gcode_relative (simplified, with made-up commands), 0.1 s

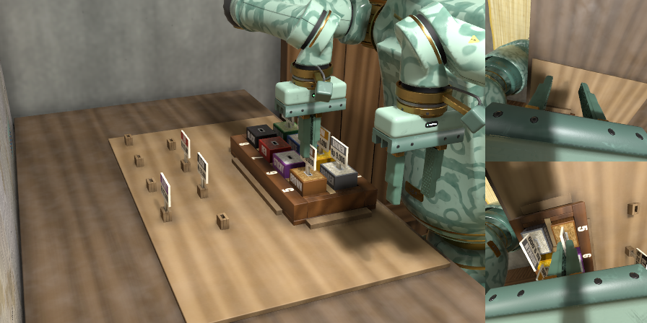R 422 15 124, 0 0 -100, 100 -2 0, 3. L 393 265 159, 0 1 -100, 100 -2 0, 45. Base. Camera 865 855 541, -32 -85 -42, -93 36 -1

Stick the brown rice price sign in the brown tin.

T1 G91 G1 X-0.5 Y0.2 Z-1.5 A0.0 B0.0 C0.0 S0.0
